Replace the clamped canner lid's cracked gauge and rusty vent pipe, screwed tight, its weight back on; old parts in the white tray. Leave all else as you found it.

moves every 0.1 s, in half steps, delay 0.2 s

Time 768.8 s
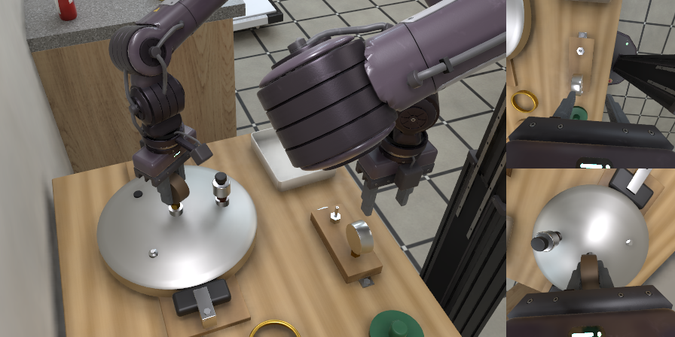C544 R461670405500600500451500413023e506574458 L552661391500600500594500534056e514563334

R507498502498398501500
R507498502498396501500
R507498502500396500500
R507498502500398500500
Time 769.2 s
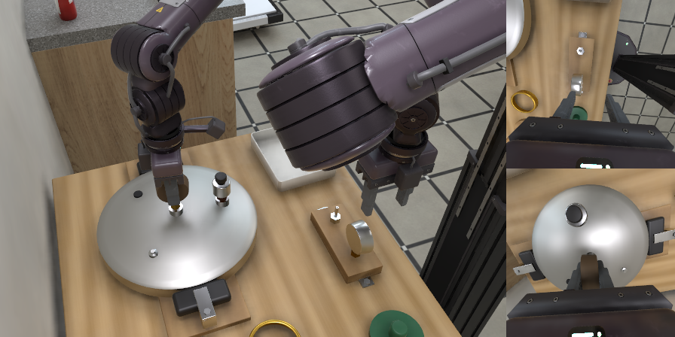C544 R461669405500600500527500404023e504569457 L552661391500600500594500534056e514563334

R507498502500406500500
R507498502500442500500
R507498502500480500500
hold
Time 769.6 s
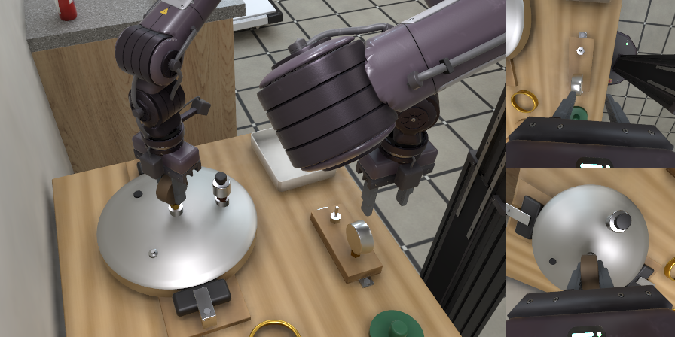C544 R461669405500600500585500447023e503564456 L552661391500600501594500534056e514563334

hold
R507498502500500500540
R507498502500500500540
R507498502499500498540
R505498503500502500540
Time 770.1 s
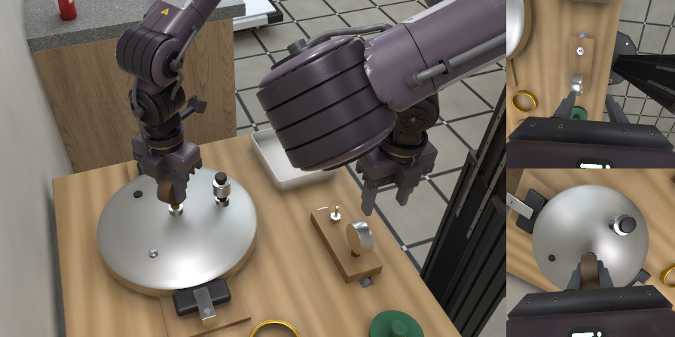C544 R461669405500600500586500449026e502564456 L552661391500600500594500534056e514563334

R502498501500502500534
R502498501
hold
hold
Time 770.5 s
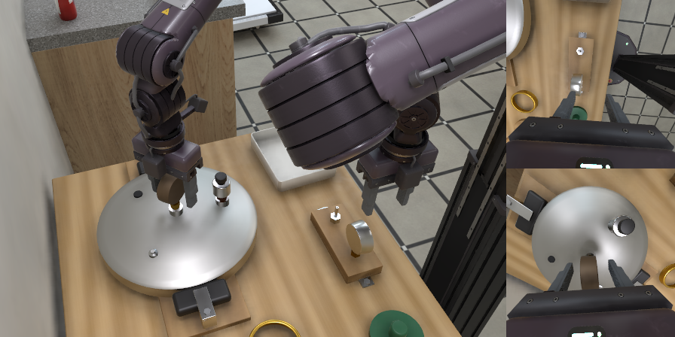C544 R462669405501600500586499449074e503564455 L552661391500600500594500534056e514563334

R502498501499524502500
R502498501499564502500
R505498503500592500500
R502498501500602500500
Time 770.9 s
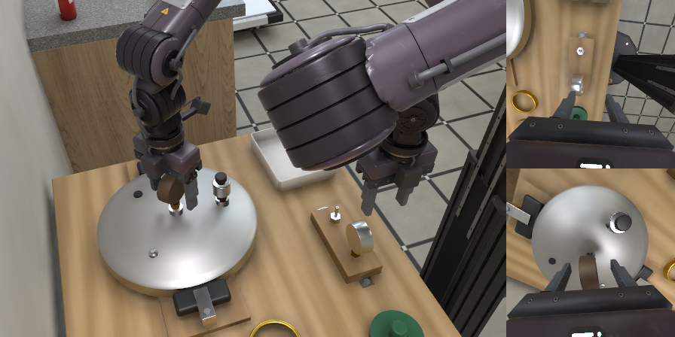C544 R461669405500600500578500437074e503564456 L552661391500600500594500534056e514563334

R502498501500602500500
R503498503500602500500
R503498503500602500500
R503498503500602500500
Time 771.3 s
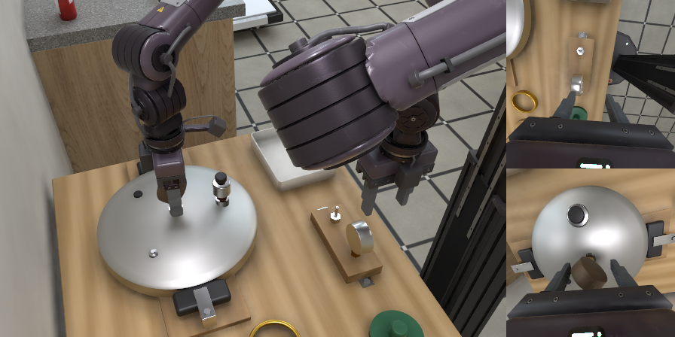C544 R461669405500600500512500401074e504569457 L552661391500600500594500534056e514563334

R504498501500602500500
R504498501500602500500
R502498501500602500500
R502498501500602500500
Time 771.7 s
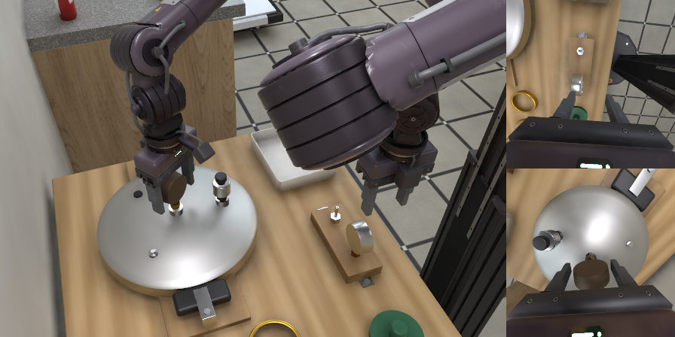C544 R461669405500600500438500422074e506573458 L552661391500600500594500534056e514563334

R504498501500600500500
R502498501501600502500
R503498503500602500500
R505498503498602501500
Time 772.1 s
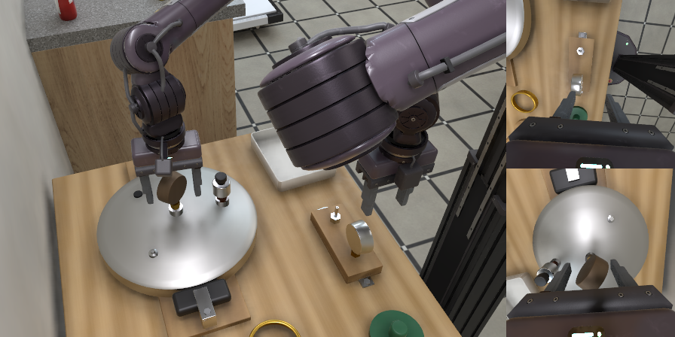C544 R461669405499600500400499498074e508578459 L552661391500600500594500534056e514563334

R505498503500578500500
R502498501500536500500
R502498499500508500500
hold
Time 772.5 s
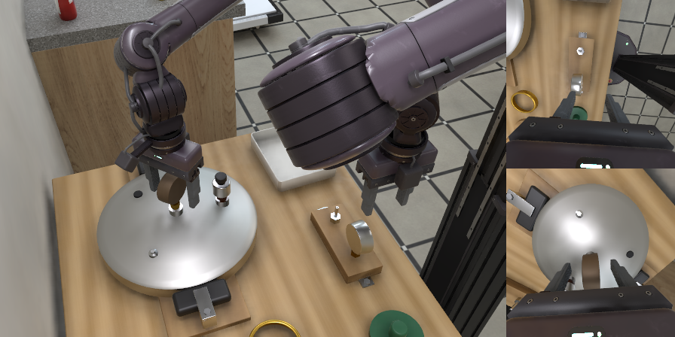C544 R461669405500600500414500551074e510581459 L552661391500600500594500534056e514563334

hold
R503498503500500500460
R503498503500500500460
R502498501500500500460
hold
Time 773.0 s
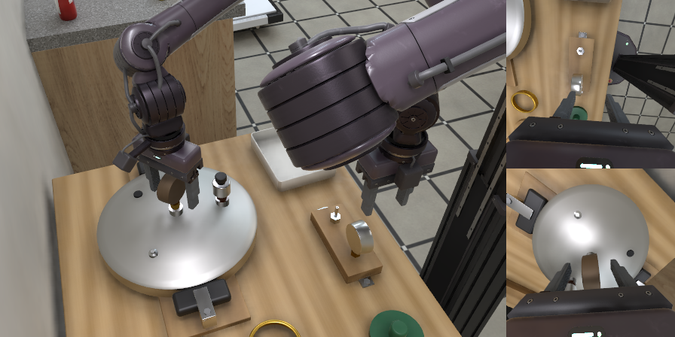C544 R461670405500600501414500551074e510580458 L552661391500600500594500534056e514563334

R502496501501500502460
R503498503501500502460
R505498503500500500463
hold
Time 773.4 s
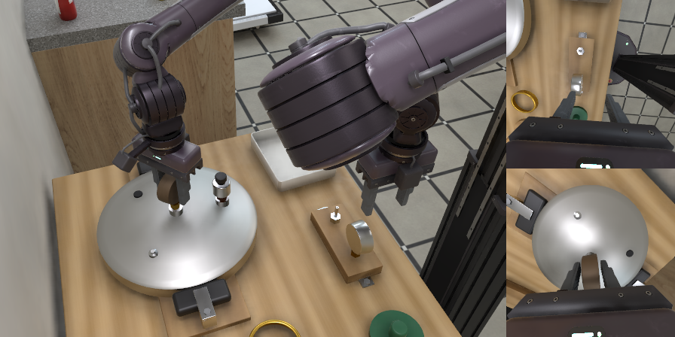C544 R461669405499600501414499551034e510581459 L552661391500600500594500534056e514563334

R502498501
hold
R504498501500474500500
R504498501500430500500
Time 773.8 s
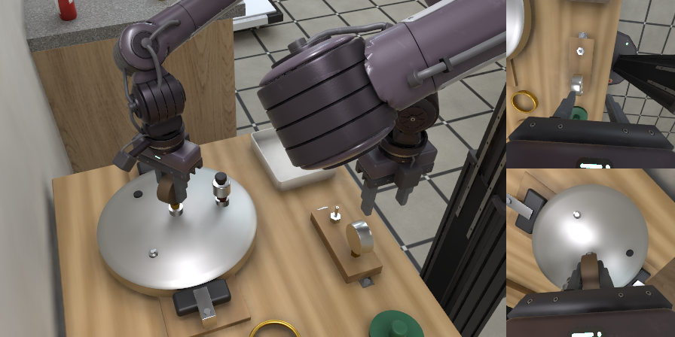C544 R461669405500600501414500551023e510580458 L552661391500600500594500534056e514563334

R504496501499402502500
R504496499498394501500
R504496499498392501500
R506496498498390501500
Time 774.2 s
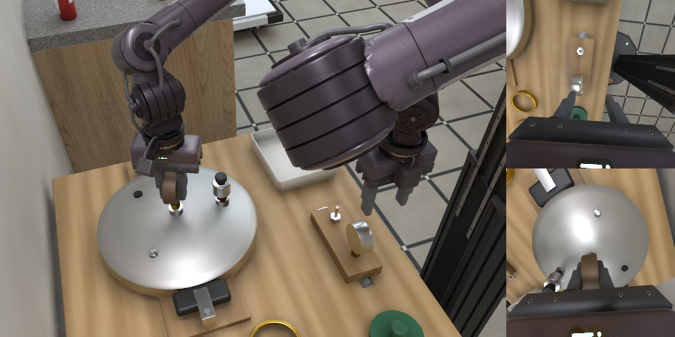C544 R461669405500600500401500489023e508578459 L552661391500600500594500534056e514563334

R506496500498390501500
R506496500498392501500
R506494500498392501500
R506494500498390501500
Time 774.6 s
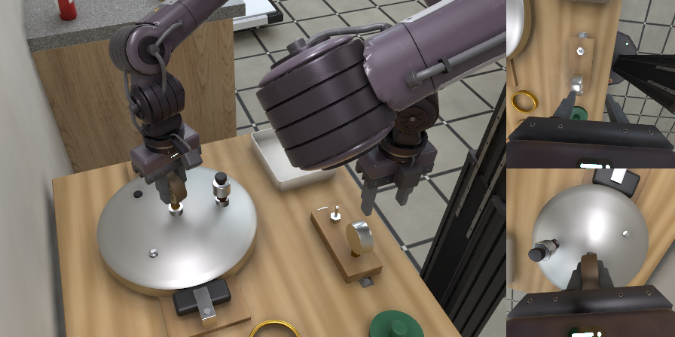C544 R461669405500600500442500419023e506574459 L552661391500600500594500534056e514563334

R508494500498392501500
R509494502500392500500
R509494502499390498500
R509494502499390498500e494472485
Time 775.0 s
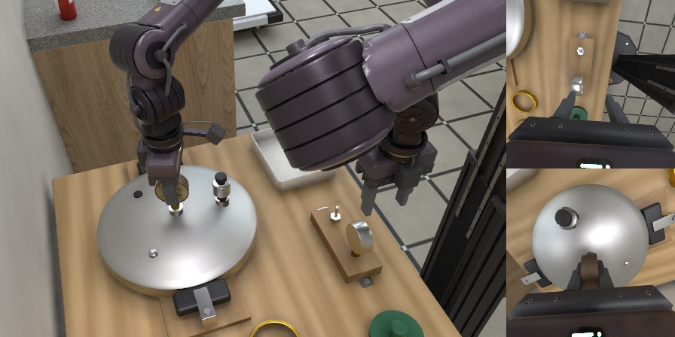C544 R461669405500600500510500401023e505571458 L552661391500600500594500534056e514563334

R507492502500392500500e491470484
R507492504500392500500
R507492504499392498500
R507492504500392500500
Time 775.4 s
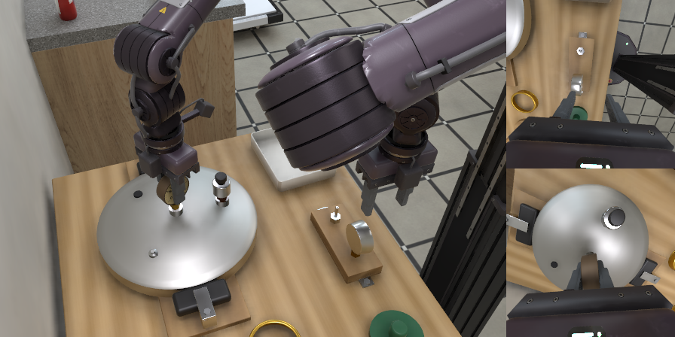C544 R461669405500600500586500449023e502564456 L552661391500600501594500534056e514563334

R507492504500392500500
R506492505500392500500
R506492505502416499500
R506492505502460499500
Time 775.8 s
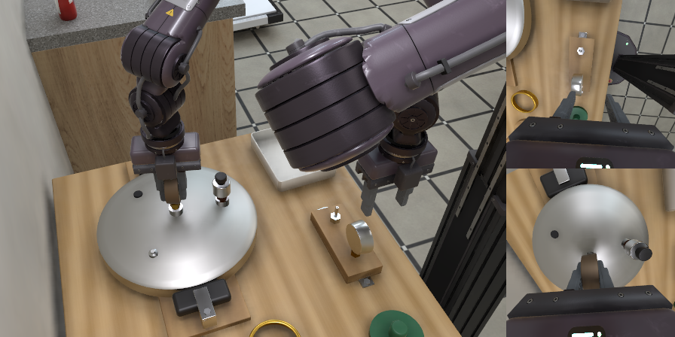C544 R461669405500600500598500519023e501560455 L552661391500600500594500534056e514563334

hold
hold
R504472505499500498500
R507444508
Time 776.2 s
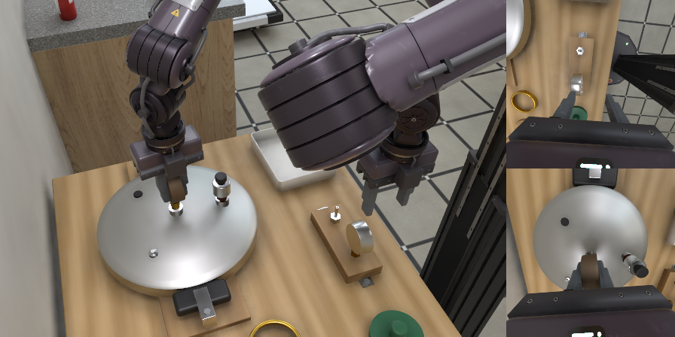C544 R461668405500600500589500546023e501557453 L552661391500600500594500534056e514563334

R518424518498502499500
R534420530495502497500
R554440549488504493500
R570470561478504490500
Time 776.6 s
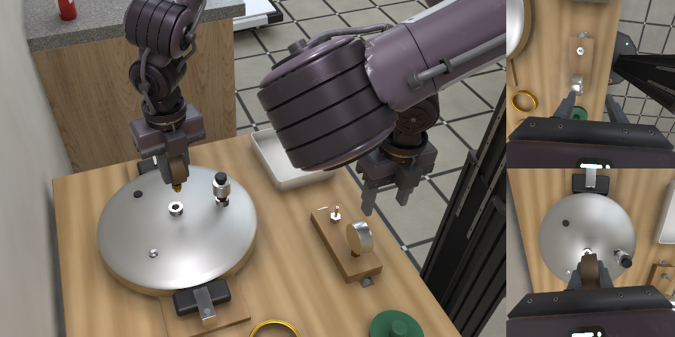C544 R464656407501600499589500546023e498549460 L552661391500600501594500534056e514563334

R577492565473504485500
R580504566470506484500
R579514564468506484500
R577524559466504485500
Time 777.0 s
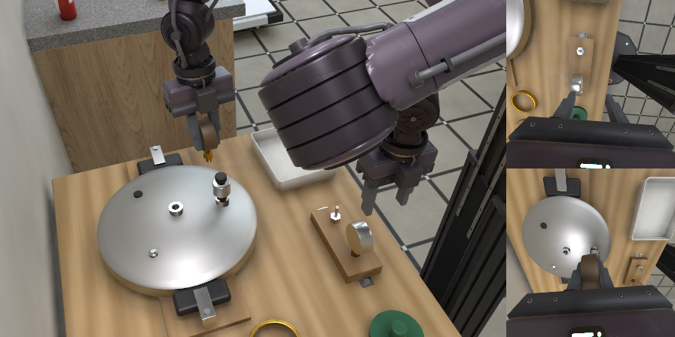C544 R479650420509598483590499544023e499544487 L552661391500600500594500534056e514563334

R577532557466504485500
R574536555466506485500
R570538555466506485500
R571540557466504485500 L502500499
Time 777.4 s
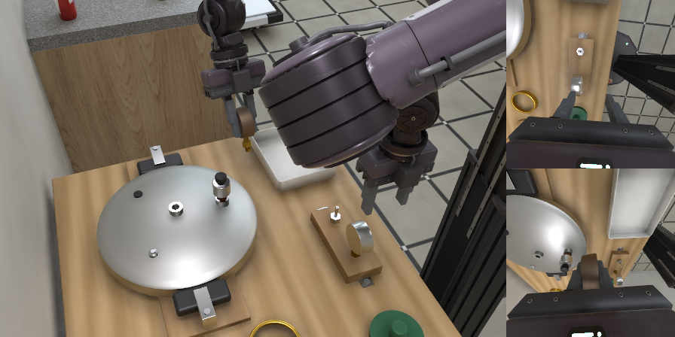C544 R496656434519589458592500540023e511549514 L552661391500600500594500534056e514563334

R568538555467504487500
R567534551469504488500
R554526543474504491500
R538518529481502493500
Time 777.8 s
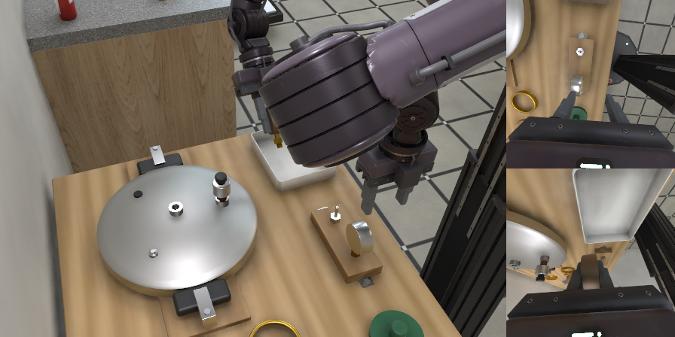C544 R512666448526571434593499537023e528557529 L552661391500600500594500534056e514563334

R520508513
hold
hold
hold
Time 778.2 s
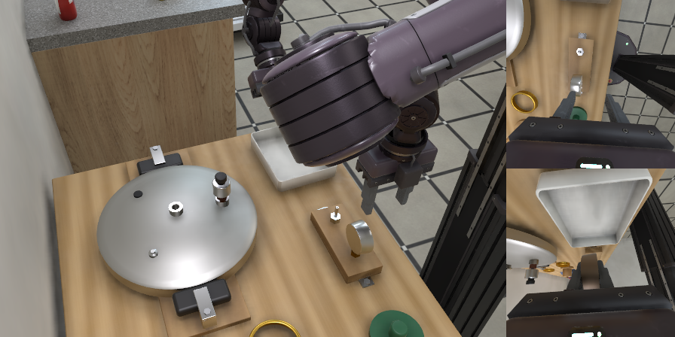C544 R517669452528564428593500536023e531559531 L552661391500600500594500534056e514563334

hold
hold
R501498496
R500498494
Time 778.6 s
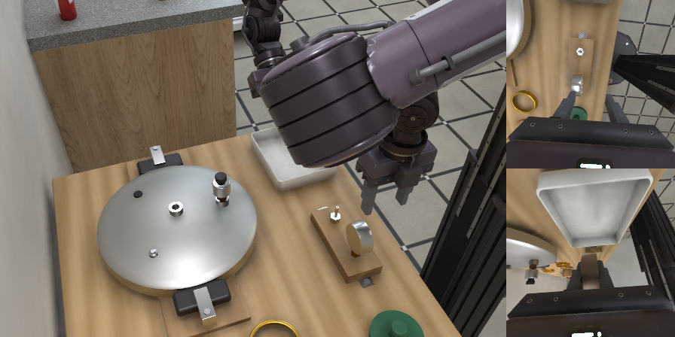C544 R517669452528564428593499536023e531559531 L552661391500600500594500534056e514563334

hold
hold
hold
R500518500 L485514492
R500540500499500502500 L468532484500502500500
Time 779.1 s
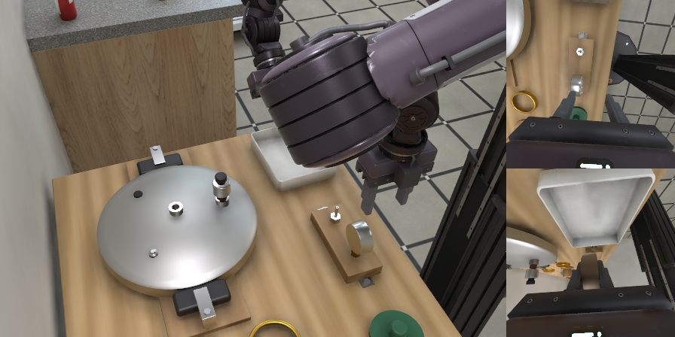C544 R517669451528564428593499536023e531559531 L552661391500600500594500534056e514563334

R500552500 L463550482e522516462
R498556501 L468562482e529530464
R500550500 L482566489500500500500e534544473
R502542499 L496562495e530544487
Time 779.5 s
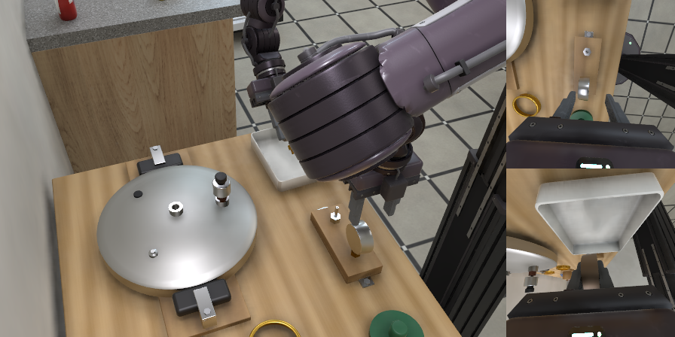C544 R517676452528564428593500536023e529564527 L546668389500600500595500533056e516564329

R502532499 L504548499500500500500e518532497
R502522499 L502532499e514524498
L502516499e511514495
R500500500
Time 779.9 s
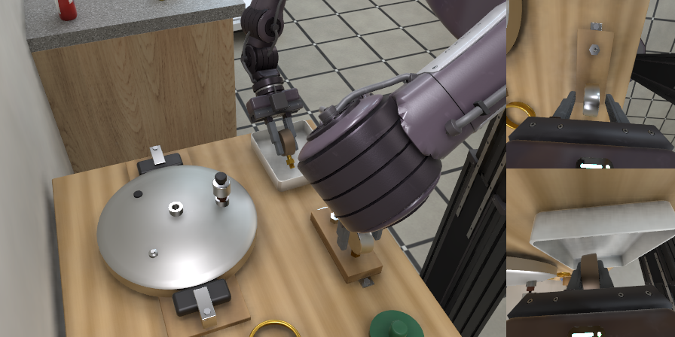C544 R516687452527564428593501536023e527572522 L544682387500600499595500532056e523574325

hold
L501500498
R502498499500500500533 L502500499500500500460
L502500499500500500460
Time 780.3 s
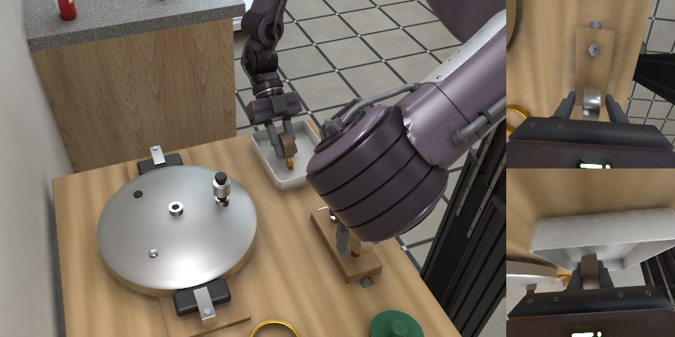C544 R516688452527564428593501536023e527572522 L544683387500600500595500533056e524575325

L502498499500500500460
hold
L504500499500500500460
L504500499500500500462
hold
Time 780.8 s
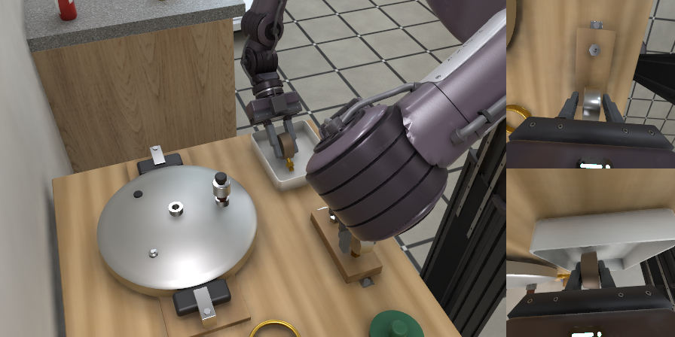C544 R516688452527564428593501536035e527572522 L544683387500600500595500533037e524575325

hold
R502496499502502499500 L501496498
R496478509502512499500 L501478498
R488458522500524500500 L498454501
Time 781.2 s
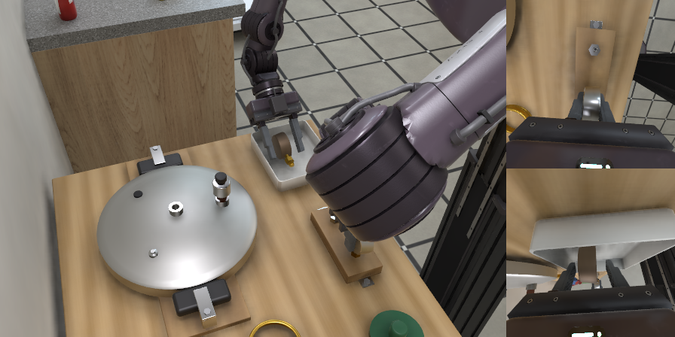C544 R516688452527564428593501536056e527572522 L544683387500600499595500533023e524575325

R478442533502542499500 L486432502501498502500
R470434540506560500500 L471418506501492502500e481456493
R466450533513572500500 L445428512500478500500
R463470523518580497500 L423446514500462500500
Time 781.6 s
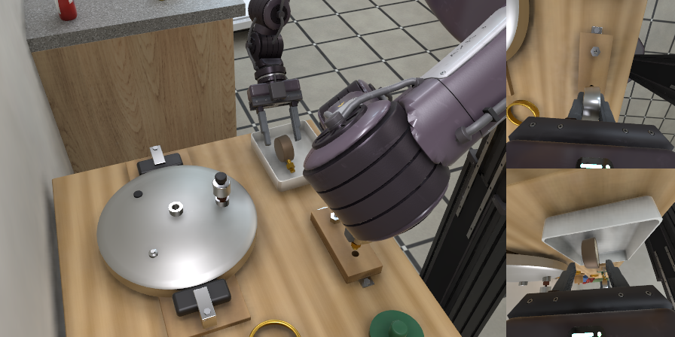C544 R513680456514565425598499517056e535565531 L542674388500600500594500533023e523571323

R461482518519586494500 L409460516500450500500
R464484519519586492500 L405466517500446500500
R469486522518584489500e507496502 L405468517500446500500e481480520
R471486523514584485500 L406468519500446500500e478474525
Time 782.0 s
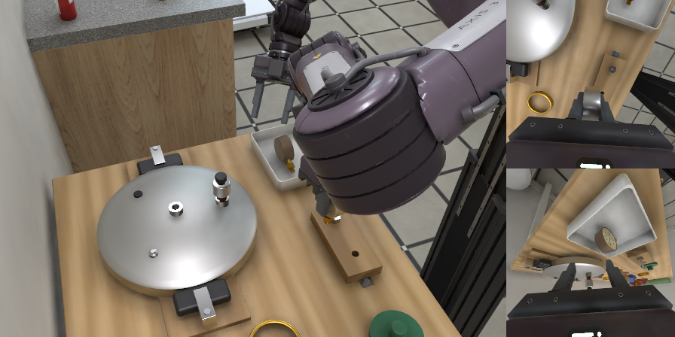C544 R505672463473574438591499458056e549558540 L527661391500600500582500557023e519564323

R476484524512586484500 L406468521500446500500e474466533
R480486525511584482500 L408470519501446502500e477470534
R483486522507578481500 L411480517501446502500e482486532
R484486517505574480500 L417488516500448500500
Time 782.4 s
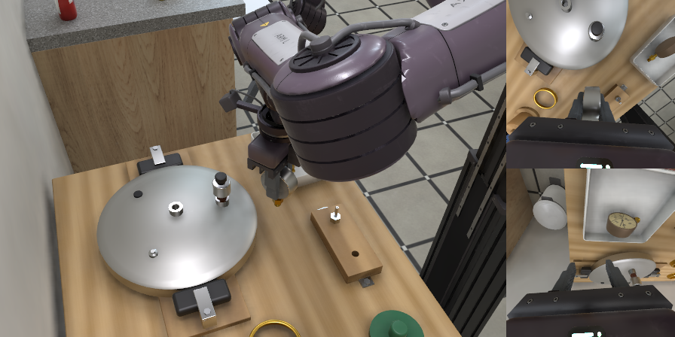C544 R498668468452584473547499412056e550558540 L505654396501600500552500586023e515558328

R486486515501570481500 L421496515500448500500
R486486515499568484500 L421502515501448502500
R488486516497570482500 L422506517501448502500
R489484518494576481500 L422506517501446502500
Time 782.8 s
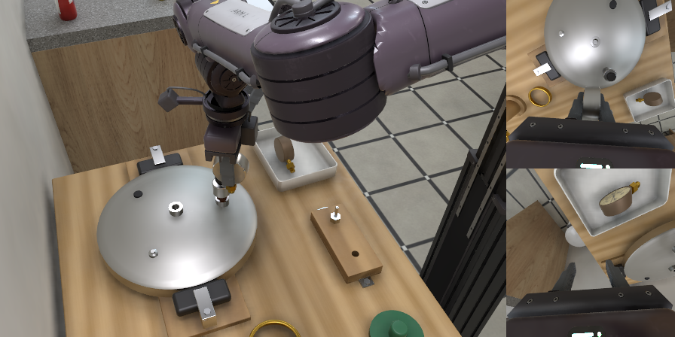C544 R494666472458591502491498400056e543562537 L485651400501600500513500599023e511557336

R489484518492580481500 L421508515501446502500
R487484514489584482500 L436506510501456502500
R488484510485586484500e467508474 L460502507500472500500
R490482507483586486500e464480485 L482498501500486500500
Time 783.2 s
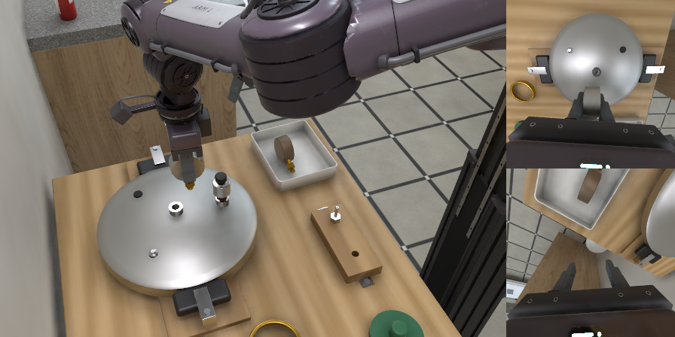C544 R490662477479596517433498426056e533570528 L465654404500600500467500595023e509560351

R487482506481584491500e467458495
R483480507480584495500e485464504
R483480507480580497500e503484510
R485486504483564499500e509494510
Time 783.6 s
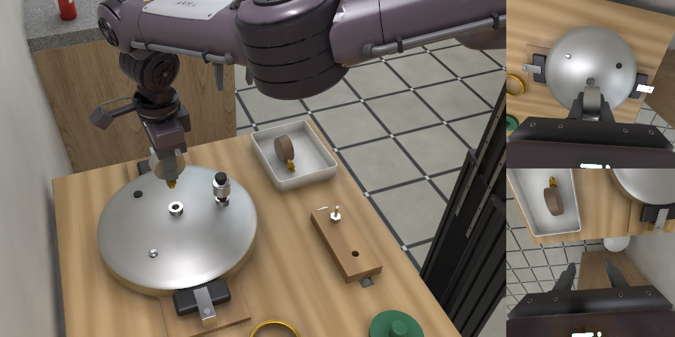C544 R486658479497599511402499482056e529563528 L461654405501600500458500591023e509560354

R490490503488546501500
R496494501494524502500
hold
hold
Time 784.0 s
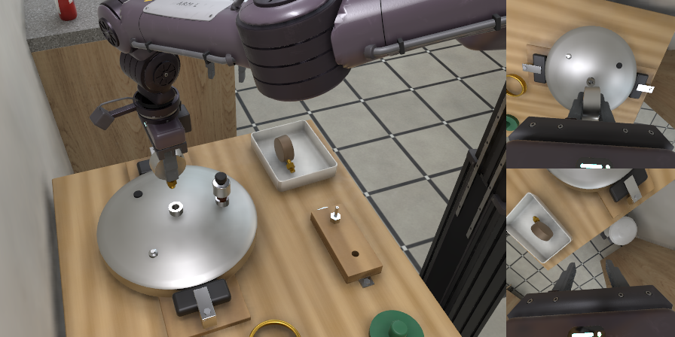C544 R483656480500600501403500524056e531562530 L461654405501600500459500591023e509560354

hold
R501498498
hold
L505498496
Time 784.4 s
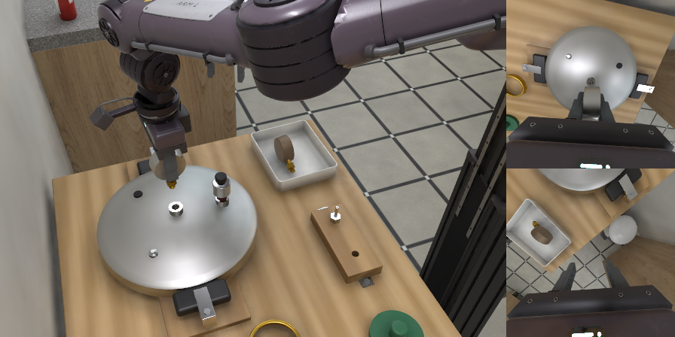C544 R483656480500600500404500527056e531562530 L461654405501600500459500591023e509560354

hold
hold
hold
L501516498498482501500
L502536499499466502500
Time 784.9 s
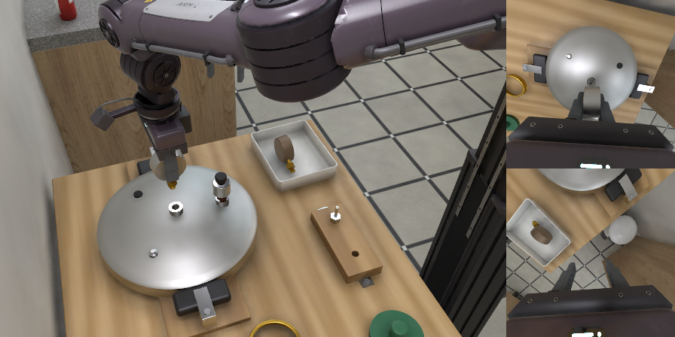C544 R483656480500600500404500527056e531562530 L461654404501600500459500591023e509560353

L502546501501458502500
L501546502501456502500
L504538499501472502500e512534526
L503526497500488500500e512522519
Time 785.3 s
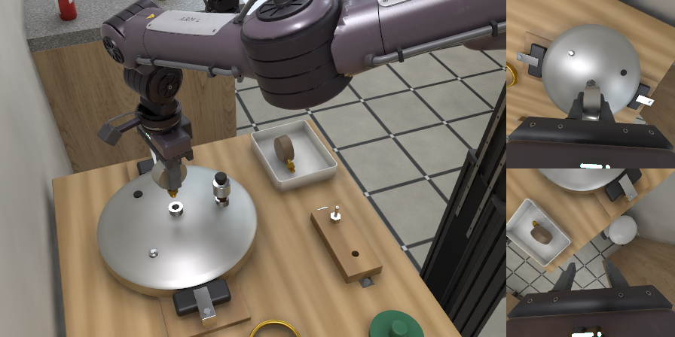C544 R483656480500600500404500527056e531562530 L461662405500600499437500577023e510567357

L503520497e508516521
L504514499
L503508497
hold
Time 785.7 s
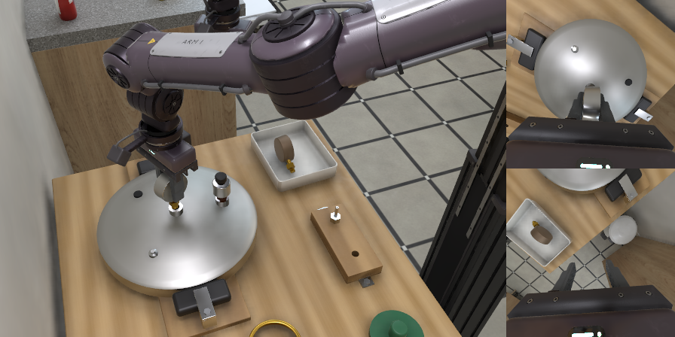C544 R483656480500600500404500527056e531562530 L461668405500600500429501571023e512570360

hold
L501502498499544502500
L501502498501590502500
L501502498500604500500
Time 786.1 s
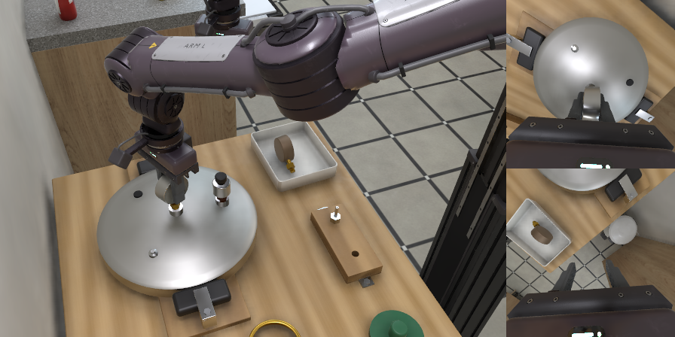C544 R483656480500600500404500527056e531562530 L461669405500600500433500574023e512570360

L501502498501604502500
L501502498501606502500
L501502498501606502500e491476513
L501502498501606502500
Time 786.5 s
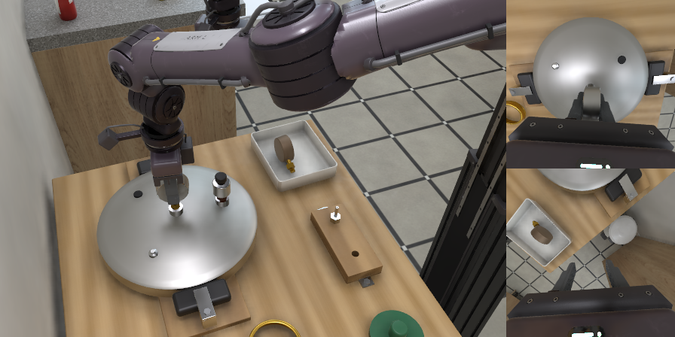C544 R483656480500600500404500527056e531562530 L461669405500600500504500600023e511567360

L501502498501606502500
L501502498501606502500
L501502498501606502500
L501502498500606500500e497476518
